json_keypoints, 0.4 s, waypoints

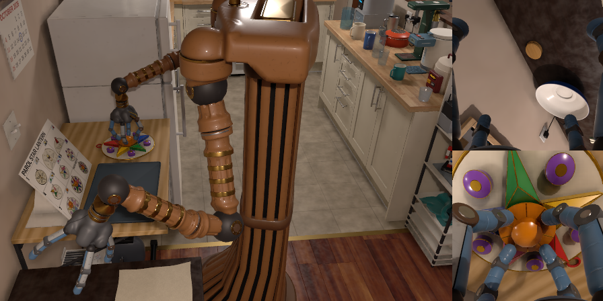R 627 -337 55, 0 0 -100, 98 20 0, 61, tips 0 -40 179, 40 0 179, 0 40 179, -40 0 178. L 413 626 246, 52 12 -85, -69 -53 -50, 195, tips 0 110 179, 110 0 179, 0 -110 179, -110 0 179. Base. Camera -169 1426 1192, 13 -83 -55, -99 -16 0
{"right": {"points": [626.3, -337.0, 175.5, 586.8, -345.2, 55.4, 666.2, -329.2, 55.5], "thumb": [0.0, -40.2, 178.5], "index": [40.2, -0.2, 178.8], "middle": [-0.5, 40.4, 178.8], "ring": [-39.9, 0.2, 178.3]}, "left": {"points": [351.4, 610.9, 347.5, 339.2, 569.3, 192.2, 487.7, 682.5, 299.7], "thumb": [0.0, 109.8, 178.8], "index": [109.8, 0.0, 178.8], "middle": [0.0, -109.8, 178.8], "ring": [-109.8, 0.0, 178.8]}, "base": [0.0, 0.0, 0.000]}

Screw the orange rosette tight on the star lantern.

{"right": {"points": [626.5, -338.3, 174.5, 604.3, -373.1, 54.7, 647.6, -304.1, 54.3], "thumb": [0.0, -40.4, 178.6], "index": [39.9, -0.2, 178.7], "middle": [-0.5, 40.7, 178.9], "ring": [-40.2, 0.2, 178.4]}, "left": {"points": [351.4, 611.1, 347.4, 339.2, 569.5, 192.1, 487.7, 682.7, 299.5], "ring": [-109.9, 0.0, 178.8]}}
